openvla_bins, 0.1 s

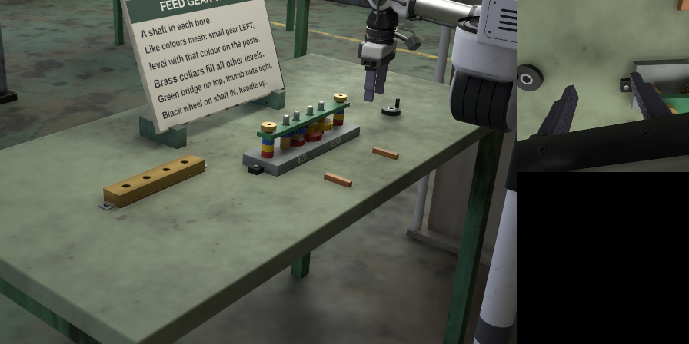R 272 -187 1640, -4 91 40, -46 34 -82, 66. Base. Camera 1411, 4 -91 -41

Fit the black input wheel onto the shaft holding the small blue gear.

138 124 144 127 118 123 152 128 128 128
